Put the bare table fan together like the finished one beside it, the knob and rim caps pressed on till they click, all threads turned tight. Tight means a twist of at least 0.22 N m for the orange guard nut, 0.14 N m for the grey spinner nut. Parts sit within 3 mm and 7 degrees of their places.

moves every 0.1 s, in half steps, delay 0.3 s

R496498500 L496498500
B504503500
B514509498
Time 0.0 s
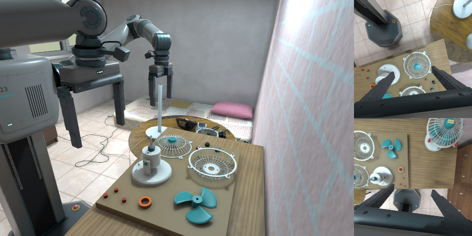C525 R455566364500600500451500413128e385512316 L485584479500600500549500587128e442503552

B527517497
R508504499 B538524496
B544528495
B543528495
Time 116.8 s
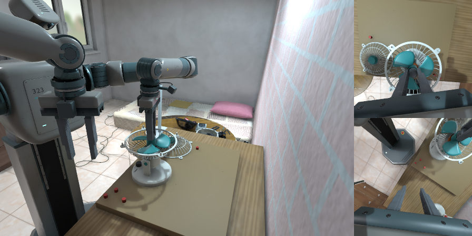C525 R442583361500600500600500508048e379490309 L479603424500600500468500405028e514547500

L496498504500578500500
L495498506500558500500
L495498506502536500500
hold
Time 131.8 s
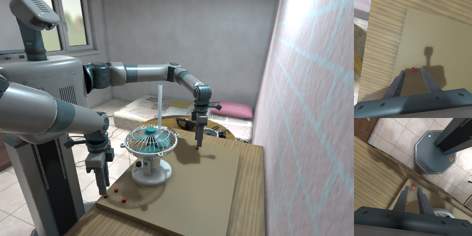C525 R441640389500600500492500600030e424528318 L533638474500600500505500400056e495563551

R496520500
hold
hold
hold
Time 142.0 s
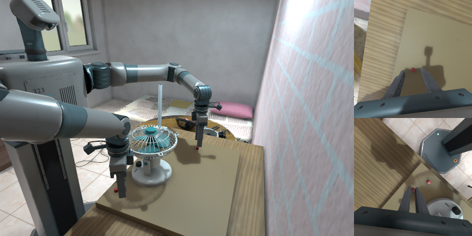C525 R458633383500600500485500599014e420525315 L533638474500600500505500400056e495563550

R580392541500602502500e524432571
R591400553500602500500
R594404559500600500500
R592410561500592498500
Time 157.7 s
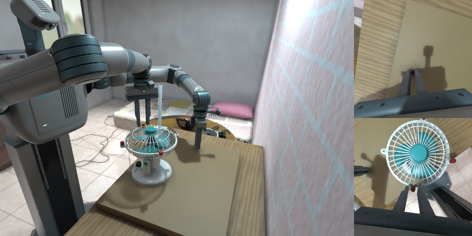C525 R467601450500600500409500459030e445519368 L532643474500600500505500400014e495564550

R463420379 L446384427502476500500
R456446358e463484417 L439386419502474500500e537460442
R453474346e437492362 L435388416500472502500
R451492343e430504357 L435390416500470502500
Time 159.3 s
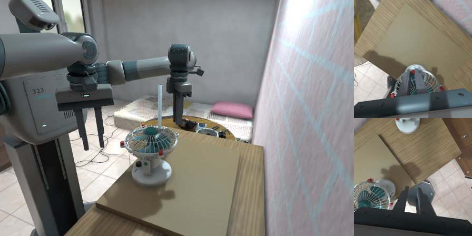C525 R443583369500600501409501458030e394521297 L504592436500600500542500409014e510544518

hold
hold
hold
R496498500
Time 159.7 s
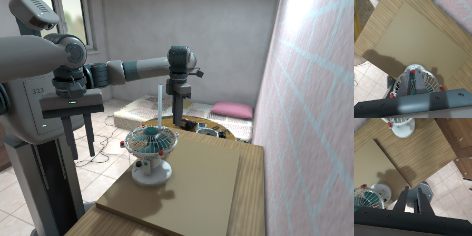C525 R442583362500600501409500459030e390523294 L504593436500600500542500409014e510545518

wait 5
L498512500
L498526500
L498538500
L500540500
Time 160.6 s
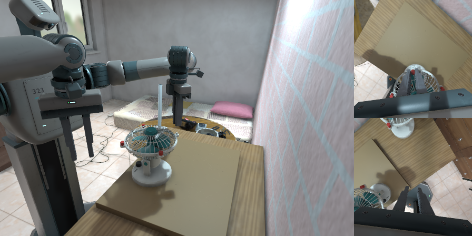C525 R441583362500600500409500459030e390523294 L504593436500600500542500409014e510545518

L500536500
L498528500
L498526502
L496526502
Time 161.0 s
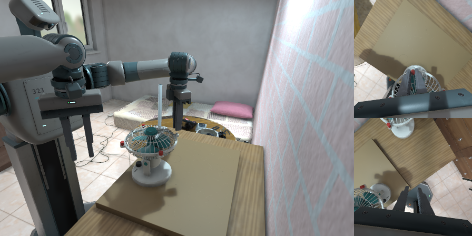C525 R441583362500600500409500459030e390523294 L504600436500600500542500409014e510548519

L498524502
L498520500
L498520500
hold
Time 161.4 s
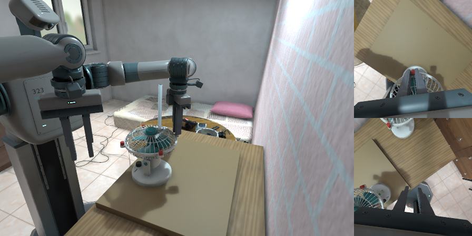C525 R441583362500600500409500459030e390523294 L504603436500600500542500409014e510550519

R502500500 L498514500
L498506502
hold
L498506502
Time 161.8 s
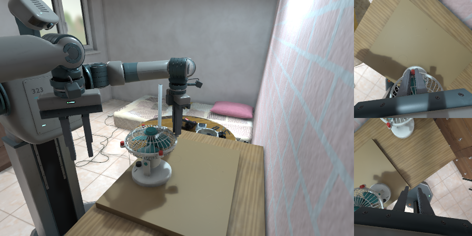C525 R441583362500600500409500459030e390523294 L504603436501600500542500409014e510550519

hold
hold
hold
L498502502500500500510
L498498500500500500508
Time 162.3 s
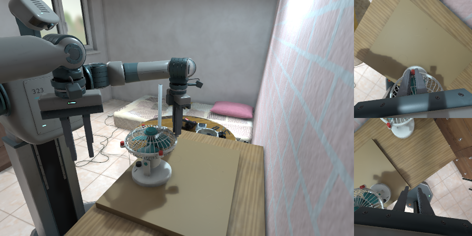C525 R441583362500600500409500459030e390523294 L504603436500600500542500409014e510550519

hold
L498492500
L496484500
L498476502
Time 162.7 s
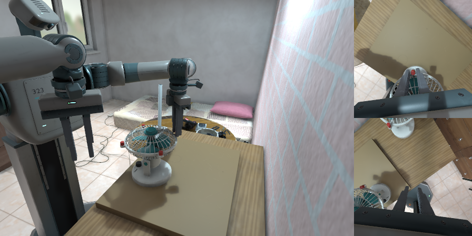C525 R442583362500600500409500459030e390523294 L504604436500600500542500409022e510551519

L498474500e500484498
L498478502
L493486509
L490492517
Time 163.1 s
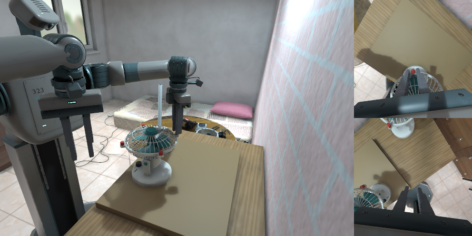C525 R442583362500600500409500459030e390523294 L504601436500600500542500409022e510549519

L487498523
L488502521
L490506513
L495512507
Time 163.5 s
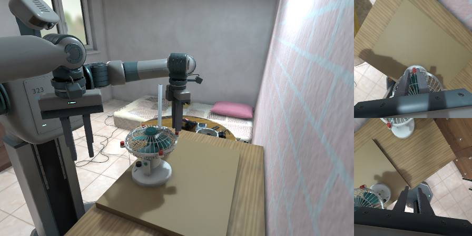C525 R442583362500600500409500459030e390523294 L504599438500600500542500409022e509548521

L498518502
L498524502
L498524500
L498528502
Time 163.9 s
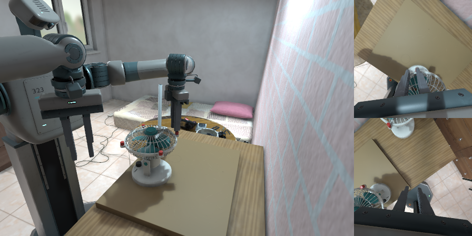C525 R442583362500600500409500459030e390523294 L503601440500600500542500409022e509549523

hold
L498522500
L498504502
L496486502
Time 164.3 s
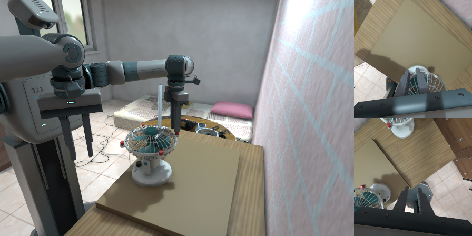C525 R441583362500600500409500459030e390523294 L503602440501600499542498409022e509550524

L496482502
L496482502
hold
L496492500
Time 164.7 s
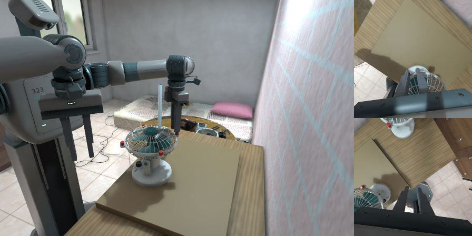C525 R442583362500600500409500459030e390523294 L503601439500600499542499409022e509549523

hold
hold
hold
L498484502500500500508
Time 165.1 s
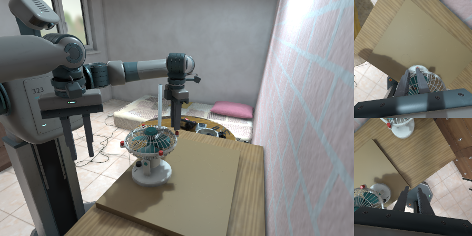C525 R441583362500600500409500459030e390523294 L503599440500600500542500409022e509548523

L502468504
L517448514
L535436526
L563434547e484474534
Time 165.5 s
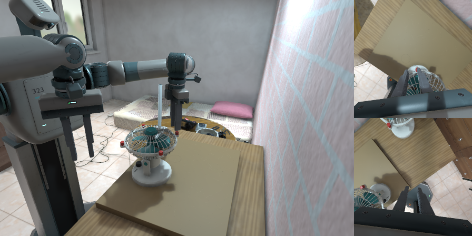C525 R442583362500600500409500459030e390523294 L503598440500600500542500409030e509548523

L585440564e477464546
L591454569e474466549
L585466564
L565478550
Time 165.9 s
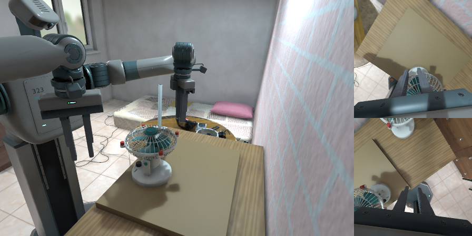C525 R442583362500600500409500459030e390523294 L512588446500600500542500409030e507543528

L548486536
L530492524
L517494514
hold
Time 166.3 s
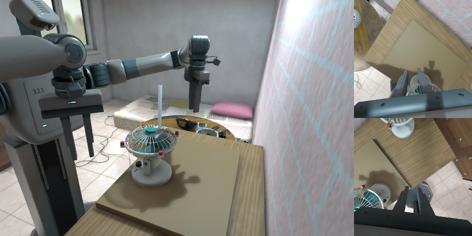C525 R442583362500600500409500459030e390523294 L524584455500600500542500409030e504541534

hold
L498498500
hold
hold
